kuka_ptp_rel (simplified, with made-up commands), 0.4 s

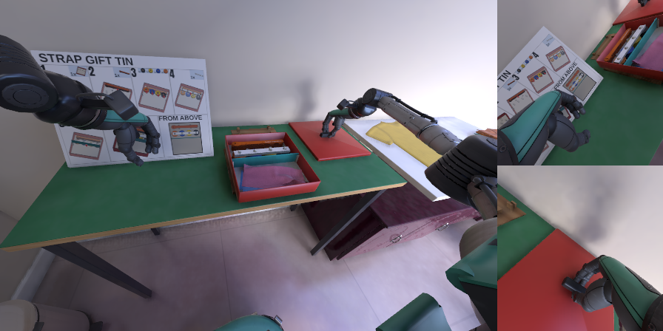R joints 91 66 -74 46 93 -53 -16, 628 -619 29, 0 0 -100, 99 -14 0, 12, tips 15 33 124, 24 60 125, 7 61 125, -10 41 57, -21 40 52. L joints 109 46 -85 111 74 -66 38, 549 58 122, 0 0 -100, -86 51 0, 30, tips 15 -24 124, 24 -70 125, 6 -69 125, -10 -40 66, -21 -39 60. Torso joints 151. Base. Head -22 30. Camera 192 -35 393, 65 -33 -69, -37 -93 9

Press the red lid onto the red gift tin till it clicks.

R: PTP_REL {A1 1.53, A2 0.88, A3 0.31, A4 1.77, A5 -1.40, A6 -1.75, A7 1.43}
R: GRIP(0.0)
R: SET_ring({ring_x -0.9, ring_y 1.1, ring_z -1.1})
R: SET_little({little_x -0.5, little_y 1.3, little_z -1.1})
L: PTP_REL {A1 0.01, A2 0.06, A3 0.01, A4 0.09, A5 -0.01, A6 -0.01, A7 0.03}
